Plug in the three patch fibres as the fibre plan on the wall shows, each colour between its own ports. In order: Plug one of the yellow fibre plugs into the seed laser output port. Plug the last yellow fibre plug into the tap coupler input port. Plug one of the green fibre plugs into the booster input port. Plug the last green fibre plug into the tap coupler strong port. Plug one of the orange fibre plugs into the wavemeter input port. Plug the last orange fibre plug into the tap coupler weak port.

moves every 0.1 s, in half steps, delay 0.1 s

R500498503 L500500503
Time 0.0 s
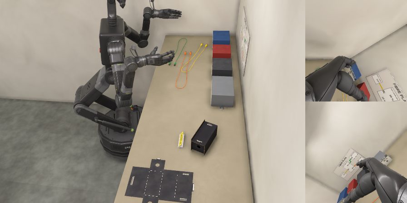C539 R501702624558495581581500442096t515488623i521606624m504606625r487607622l472604602e430780609 L528709775578503437439483423096t515512623i521394624m504394625r487393622l472396602e455776808

Lm500502500
Li498500500m500519499r500511501l500502501
L499498502i496500500m500544485r500542494l502524507
Li495500500m501556462r502564467l506554496
Lm502543456r503553448l507562468
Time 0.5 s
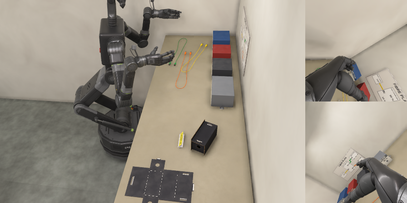C539 R501702624558495581581500442096t515488623i521606624m504606625r487607622l472604602e430780609 L528709775578503437439483423087t515512623i518395624m504426618r487421621l473409608e455776808

Li498500500m502519467r502525453l504539454
Lm501504486r501504475l502513462
Lm501501494l500499484
Lm500500496r500499497l501500495
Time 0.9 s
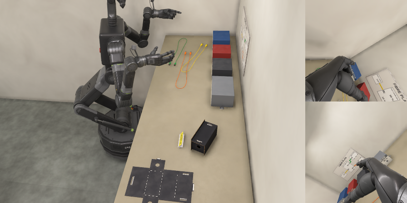C539 R501702624558495581581500442096t515488623i521606624m504606625r487607622l472604602e430780609 L528709775578503437439483423072t515512623i516395624m506456578r490460568l478461563e455776808

Rm500498500 Lr500500498
Ri498500500m500481499r500489501l500498501 Lm500500498l500500498
Ri496500500m500456485r500458494l502476507
Ri495500500m502444462r502436467l506446496 Ll500500499
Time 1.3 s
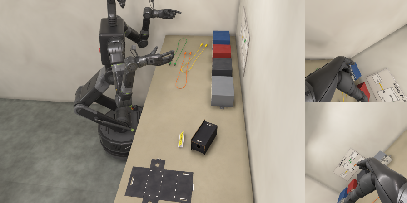C539 R501702624558495581581500442096t515488623i520606624m504595625r487600622l472603603e430780609 L528709775578503437439483423072t515512623i516395624m506456575r490460566l478461560e455776808

Rm502457456r503448447l507438468
Ri498500500m502481467r502476454l504461454
Rr501496475l502487462
Rm500499493r500500493l500501484
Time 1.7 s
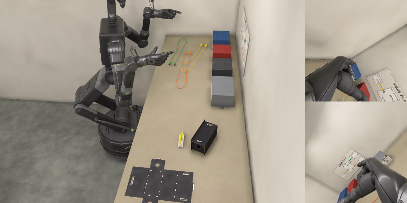C539 R501702624558495581581500442071t515488623i516604624m506544580r490540571l478538570e430780609 L528709775578503437439483423072t515512623i516395624m506456575r490460566l478461560e455776808

Rm500500496l501500495
Rr500500498 L502500501
R500500500l500500498
Re494498513 L500502503e483498498
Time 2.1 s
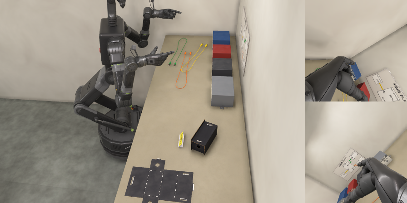C539 R501702624558495581581500442072t515488623i516605624m506544575r490540567l479539561e430780609 L528709775578503437439483423072t515512623i516395624m506456575r490460566l478461560e455776808

R500500503l500500499e490494521 Le471494496
Re486492525 Le467492495
Re485492527 Le466492494
Re484488531 Le461488493
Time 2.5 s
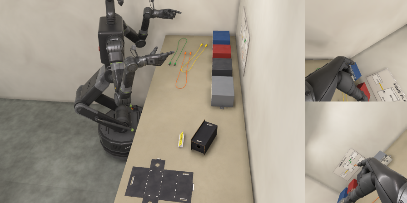C539 R501702624558495581581500442072t515488623i516605624m506544575r490540566l478539560e429779613 L528709775578503437439483423072t515512623i516395624m506456575r490460566l478461560e450775808

Re483486535 L502502501e456486493
Re481484537 Le454482492
Re480482538 Le453480490
Re480478538 Le453478490
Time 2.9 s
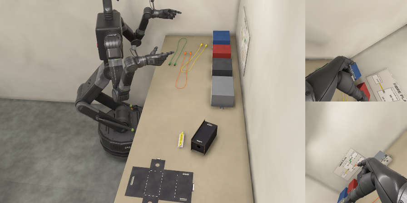C539 R501702624558495581581500442072t515488623i516605624m506544575r490540566l478539560e425776620 L528709775578503437439483423072t515512623i516395624m506456575r490460566l478461560e441772806

Re477476538 Le454476492
Re478476537 Le455474490
Re481474537 Le458474490
Re480472535 Le461472490
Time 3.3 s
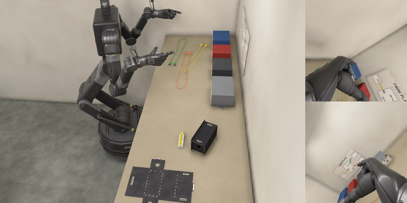C539 R501702624558495581581500442072t515488623i516605624m506544575r490540566l478539560e420770630 L528709775578503437439483423072t515512623i516395624m506456575r490460566l478461560e429765804

Re481470534 L502500501e463472491
Re482470532 Le463470491
R500498500e482468532 L502500501e465470491
Re486470528 Le470472492
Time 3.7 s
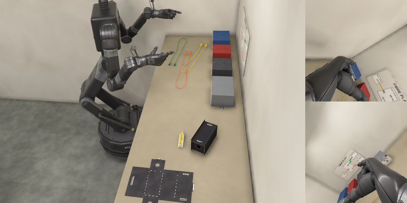C539 R501702624558495581581500442072t515488623i516605624m506544575r490540566l478539560e416763637 L528709775578503437439483423072t515512623i516395624m506456575r490460566l478461560e421759802

Re489476522 Le476476495
Re491482516 L502500501e483482496
Re494484510 Le488486495
hold
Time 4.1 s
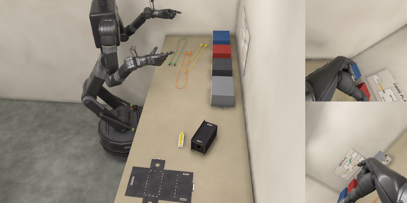C539 R501702624558495581581500442072t515488623i516605624m506544575r490540566l478539560e413759642 L528709775578503437439483423072t515512623i516395624m506456575r490460566l478461560e417755801

R502496501e499494504 Le496494499
L502498501
hold
hold
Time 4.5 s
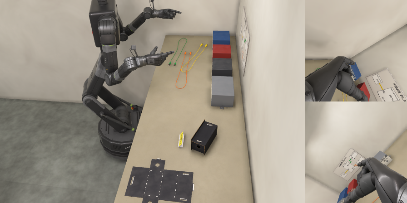C539 R501702624558495581581500442072t515488623i516605624m506544575r490540566l478539560e413758642 L528709775578503437439483423072t515512623i516395624m506456575r490460566l478461560e416754800

R502498501
hold
B501499498
B505493489
B510483476
B515474461
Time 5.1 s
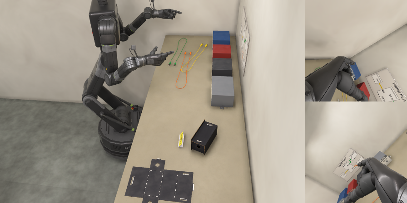C539 R500702623559495580580500441072t515488623i516605624m506544575r490540566l478539560e413758641 L529709774577502436438483424072t515512623i516395624m506456575r490460566l478461560e418754799

B520466449
B524459440
B527453433
B527451430
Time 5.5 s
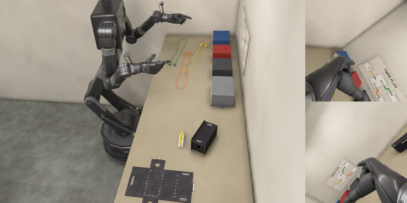C539 R494702591572495569569500428072t515488623i516605624m506544575r490540566l478539560e411758622 L549709735565503424425483436072t515512623i516395624m506456575r490460566l478461560e447754776

L497498500 B527451428
B526453431
B525456435
B522461443
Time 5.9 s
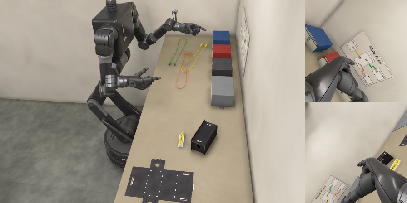C539 R481702558584495554554500416072t515488623i516605624m506544575r490540566l478539560e406758608 L562709689549503413415483451072t515512623i516395624m506456575r490460566l478461560e467754754

B518469455
B513478467
B507488481
hold
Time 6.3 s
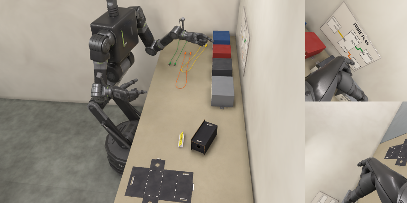C539 R467703535591495541541501409072t515488623i516605624m506544575r490540566l478539560e399758595 L565709652536503407408483464072t515512623i516395624m506456575r490460566l478461560e481754731

hold
hold
hold
hold
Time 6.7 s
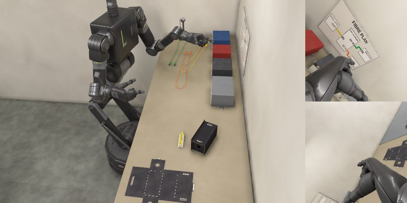C539 R465702536591495540540500408072t515488623i516605624m506544575r490540566l478539560e399758595 L565709652535503407408483465072t515512623i516395624m506456575r490460566l478461560e482754730

hold
hold
hold
hold
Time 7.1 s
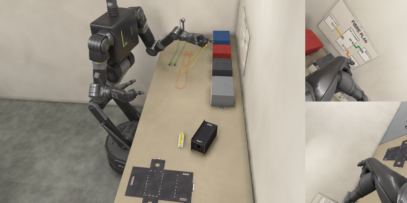C539 R465702534591495540540500408072t515488623i516605624m506544575r490540566l478539560e399758595 L565709651535503406408483465072t515512623i516395624m506456575r490460566l478461560e482754729

R503486503509496489500t500504501i499496501e493500499 L512504511513492498500t500496501i499504501
R504474501521492476500t500510501i499491501e486498501 L523512520527482494500t500490501i499509501
R504464498529488464500t500511501i500489501e476496503 L531516532539472492500t500489501i500511501
R503456497537484455500t500512500i500487497e470494501 L538520544546464493500t500488500i500513497
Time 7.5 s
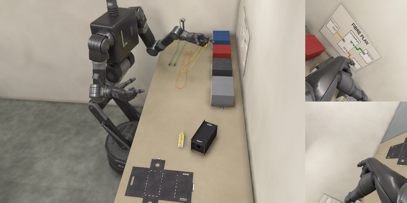C539 R465699535589484542543503410066t515492624i515601625m506544575r490540566l478539560e397758595 L567710653541511409410488458065t515508624i515399625m506456575r490460566l478461560e483754729

R500454494542482452500t500510495i500487490e472494499 L538520557551460497500t500490495i500513490
R495456490546480453500t500512489i501486484e480496499 L534518567551456502500t500488489i501514484
R490460484546478453500t500512483i501489485e493498499 L529516579550452507500t500488483i501511485
R487464478548478454500t500510486i501490491e509502502 L524516585548450512500t500490486i501510491
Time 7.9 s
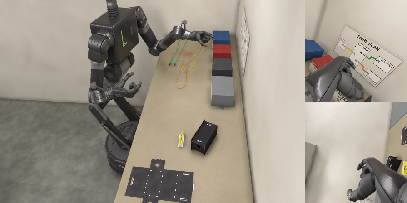C539 R464688534571443542557512419041t515507620i515582616m506544575r490540566l478539560e392757594 L576716666565539434426511434041t515493620i515418616m506456575r490460566l478461560e487752726

R485470471549478456500t501511492i501490498e530508508 L515516590544448517500t501489492i501510498
R485476468549478456500t501511497i501490500e543510511 L505516592540446521500t501489497i501510500
R485484466548476457500t502511499i501495500 L494516595534444527500t502489499i501505500
R485488463548474457500t500504500i500499500 L487516594529444531500t500497500i500501500e517498456
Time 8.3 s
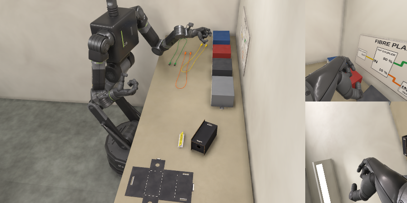C539 R459680526536409521577516438018t517523607i517568608m506544575r490540566l478539560e399758596 L579720690575564485456531416018t517477607i517432608m506456574r490460566l478461560e496749723

R486496458548474457500t500503498i501493497m500500498r500501499l501500499 L479516591523442531500t500497498i501507497m500500498r500499499l501500499e502506430
R488500455548472460500t499494500i500498500m500500499r500501500l501500500 L472518587516440533500t499506500i500502500m499500500r500499500l501500500e499504425
R494508452548470460500t501500500 L469520584511438533500t500499500m500500501e512494447
R498512453548470460500t501505499i501496499r500500499 L473522583508438531500t501495499i501504499m500500501e517490454
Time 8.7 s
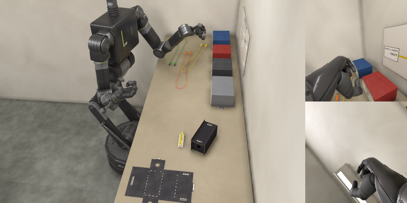C539 R455679517508400494590510458013t517526606i518564606m506544573r490540566l479539559e406759597 L574724709560578520483537409013t517474606i518436606m506457573r490460565l479461559e496750712

R503516457549470463500t502518494i503485493m500500498r500500497l500500498 L482526585505436528500t502482494i503515493m500500497r500500497l500500498e516486445
R508522457549468463500t500502500i500501500m500500501r500499500l499500500 L490534590500436524500t501498500i500499500m500500499r500501500l499500500e522480445
R514526457549466463500r500500501l500500501 L506544593495440514500m500500501r500500501l500500501e532476469
R518530458547466464500i498510504l500500501 L519552594493446505500i498490504m500500502r500500502l500500501e540472490
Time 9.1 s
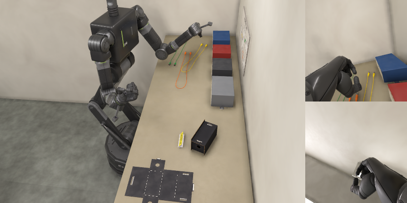C539 R455684504483413453598490484002t518534604i519559605m506544573r490540565l478539559e413759598 L568731730523587544522540411002t518466604i519441605m506457573r490460565l478461559e502746700

R524532463547466464500 L532560594490454496500e540468490
R532536467547464464500 L537568588486462488500e541468501
R538538469549464466500 L541578581480466480500
R544538474547464467500 L541582575478470473500
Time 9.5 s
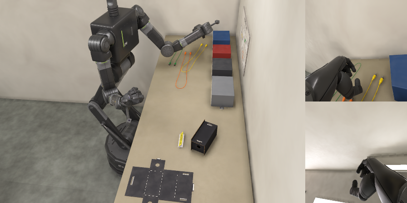C539 R460692495480437425595469500012t517528606i518566607m506544574r490540566l479539560e415759597 L574743748512589543549532419011t518472606i518435607m506457574r490460566l479461560e508740700

R550536480547462467500 L538584563475472468500
R554538486547462467500 L537580549474472466500
R560538492549462468500 L531564532478476470500
R565534498550460470500 L521546518483482477500
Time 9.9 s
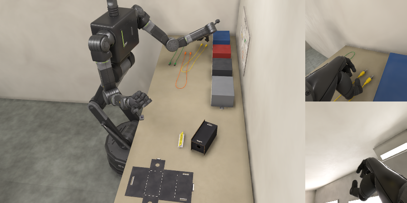C539 R471702490493472404583444510012t517528606i518566607m506544574r490540566l478539560e416759594 L583762761523592531571506430011t518472606i518434607m506457574r490460566l479461560e516734705

R567530505549460471500 L511522509491492486500
R569530512548460473500 L502504504497498495500
R571526519549460474500
R573524529552460477500
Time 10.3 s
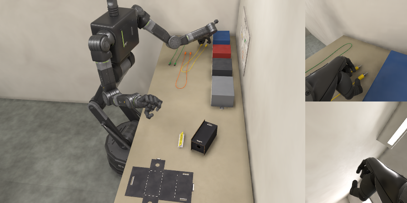C539 R487711491520508402565424508012t517528606i518566607m506544574r490540566l478539560e417758589 L586768763530592526576493436011t518472606i518434607m506457574r490460566l479461560e518732707

R573520538552460479500
R572516545553460482500
R570514553556460485500
R565510559556460488500
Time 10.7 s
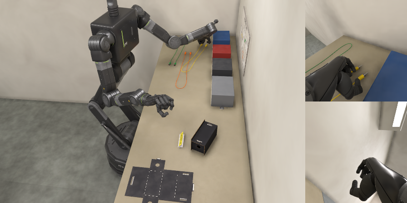C539 R505717499551537422552415493012t517528606i518566607m506544574r490540566l479539560e418756584 L586768763530592525576493436011t518472606i518434607m506457574r490460566l479461560e518732707

R561508567558462492500
R555508574558462497500
R544508581558464503500
R534510583560468510500
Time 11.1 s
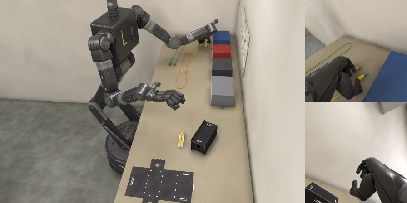C539 R520720515571559461552420471012t517528606i518566607m506544574r490540566l478539560e423754580 L586768763530592526576493436011t518472606i518434607m506457574r490460566l479461560e518732707

R519512585559474520500
R503516585559480527500
R484522576555488535500
R466528566550498543500
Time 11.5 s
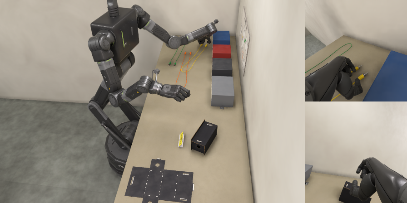C539 R525724535565576505568445452012t517528606i518566607m506544574r490540566l478539560e430752579 L586768763530592526576493436011t518472606i518434607m506457574r490460566l479461560e518732707

R446530546542510550500
R437530527530518548500
R440524511518520540500
R452516500510518528500
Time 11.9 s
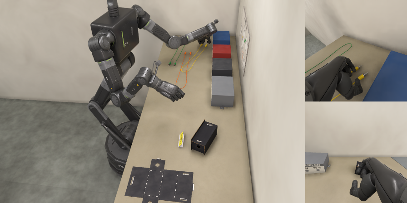C539 R514731547539587529576487436012t517528606i518566607m506544574r490540566l478539560e433750577 L586768763530592525576493436011t518472606i518434607m506457574r490460566l479461560e518732707

R471508496505510515500
hold
hold
hold
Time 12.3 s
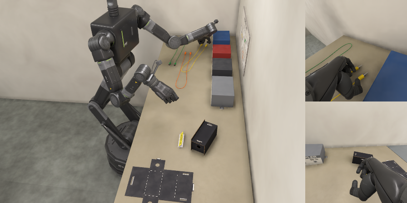C539 R507734547530590530571500430012t517528606i518566607m506544574r490540566l478539560e432750576 L586768763530592525576493436011t518472606i518434607m506457574r490460566l479461560e518732707

hold
hold
L497496500
L496494502
R496496499
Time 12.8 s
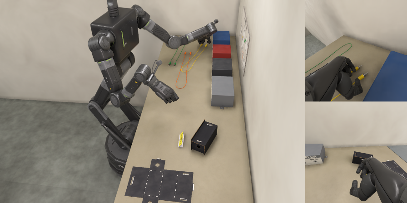C539 R507734547530591530571500430012t517528606i518566607m506544574r490540566l478539560e432750576 L586768763530592526576493436011t518472606i518434607m506457574r490460566l479461560e517732707

hold
R497498500
hold
Re492498491
Re469492465
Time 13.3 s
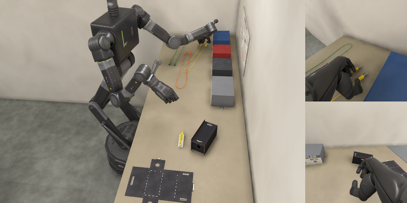C539 R507734547530591530571500430012t517528606i518566607m506544574r490540566l478539560e432750576 L586768763530592526576493436011t518472606i518434607m506457574r490460566l479461560e517732707

Re451484444
R496498499500500500500e445476439
Re445470439
Re448464441
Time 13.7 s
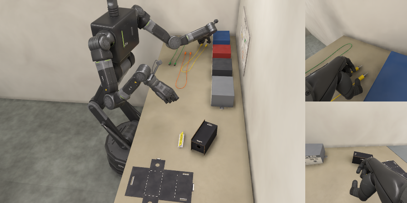C539 R507734547529591530571500430012t517528606i518566607m506544574r490540566l478539560e420745562 L586768763530592526576493436011t518472606i518434607m506457574r490460566l479461560e517733707

Re449460442
Re452452442
Re455448445
Re461446450
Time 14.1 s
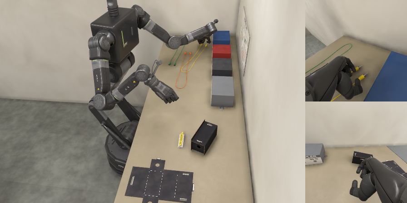C539 R507734547529591530571500430012t517528606i518566607m506544574r490540566l478539560e412738553 L586768763530592526576493436011t518472606i518434607m506457574r490460566l479461560e517733707

Re477464469
hold
hold
hold
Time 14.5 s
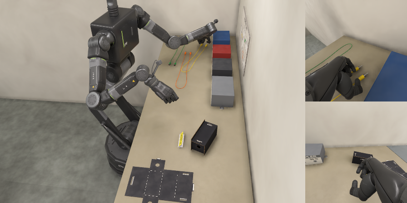C539 R507734547530591530571500430012t517528606i518566607m506544574r490540566l478539560e407730546 L586768763530592526576493436011t518472606i518434607m506457574r490460566l479461560e517733707

L505514504t500498500i500501500
L509532508500498500500t500492497i501507497m500500498r500500498l500500498
L509536508t500497499i500502499m500500499r500500499l501500500
L508530507t500492497i501508497m500500498r500500498l500500498
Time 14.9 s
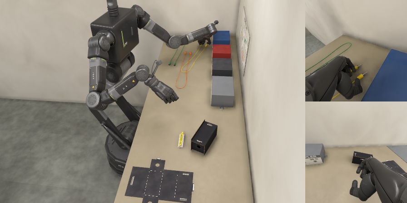C539 R507734547530591530571500430012t517528606i518566607m506544574r490540566l478539560e407730546 L587772764530592526577493436006t518468605i518438606m506457573r490460565l478461559e519731709

L503526505t500503502i500497502m500500501r500500501l500500501
L502522504l500500501
L500514503i499496502
Li499498501
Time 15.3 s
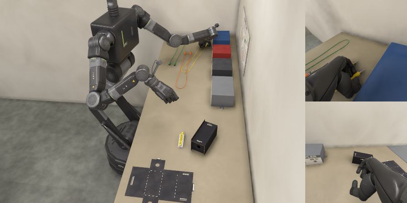C539 R507734547530591530571500430012t517528606i518566607m506544574r490540566l478539560e407730546 L588778765530592526577493436005t518468606i518438607m506457573r490460565l478461559e519731711

Li499498502
hold
Li499497502
L497502500i499497502
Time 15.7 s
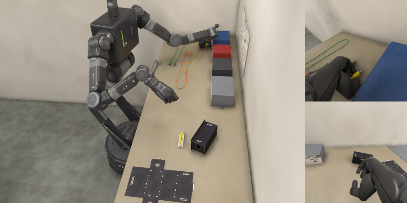C539 R507734547530591530571500430012t517528606i518566607m506544574r490540566l478539560e407730546 L588778765530592526577493436008t518470606i518437607m506457574r490460566l479461560e519731711

Lt500497500i500501502
L496502502t500495500i501504501
hold
Li501505500
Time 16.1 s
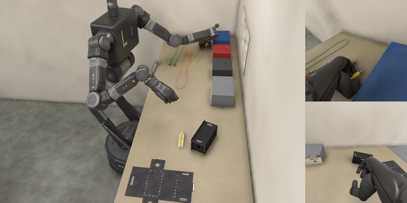C539 R507734547530591530571500430012t517528606i518566607m506544574r490540566l478539560e407730546 L588778766530592526577493436003t518467607i518440608m506457574r490460566l479461560e519731711

Lt500502500i499500500
Lt500499498i500502499m500500499r500500499l500500499
Lt500498498m500500497r500500497l501500497
Lt500496498i500503499
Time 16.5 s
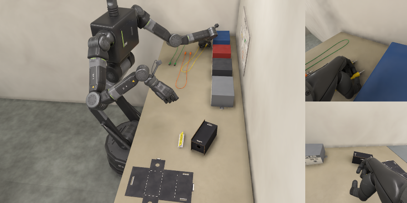C539 R507734547530591530571500430012t517528606i518566607m506544574r490540566l478539560e407730546 L588778766530592526577493436003t518467606i519441607m506457573r490460565l479461559e519731711

Lm500500497r500500497
Lm500500497r500500497l500500498
Lm500500497l500500498
L498500499t501496499i501504499m500500497r500500497l500500498
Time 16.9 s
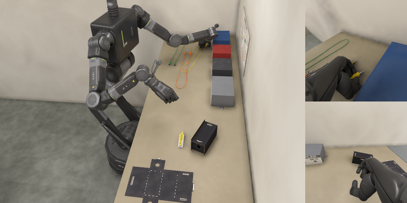C539 R507734547530591530571500430012t517528606i518566607m506544574r490540566l478539560e407730546 L588778766530592526577493436002t517466606i518442607m506457569r490460562l479461556e519731711

L498490499t501491496i501508496m500500497r500499498l500499498
L498478499t502487494i503512494r500499498
L500464500500502500500t501491496i501508496m500500497r500499498l501499498
L496454499498506499500t501496498i499505498r500499498l500499498
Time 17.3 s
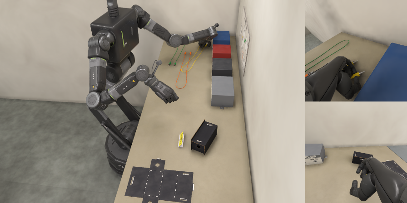C539 R507734547530591530571500430012t517528606i518566607m506544574r490540566l478539560e407730546 L588776766530592526577493436000t517465605i520442607m506457566r490459559l479460554e519731710

L479448487498516499500m500499498r499499498
L461448471497526497500
L440454453497534497500t502494497i501505497m500499499r499499499l500499499
L428460442497540497500t501493497i501506497m500499499r500499499
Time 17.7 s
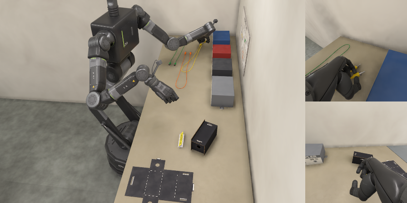C539 R507734547530591530571500430012t517528606i518566607m506544574r490540566l478539560e407730546 L583765761535592519566490426001t518465606i518443607m506456564r490458557l478459552e510740703

L425466434494544498500t502491496i502508496
L429474430494546498500t502490495i502509495r500499499e415548466
L444490424494548498500t502489495i502510494e413546493
L462508419494550498500t502488494i502512493e416542517
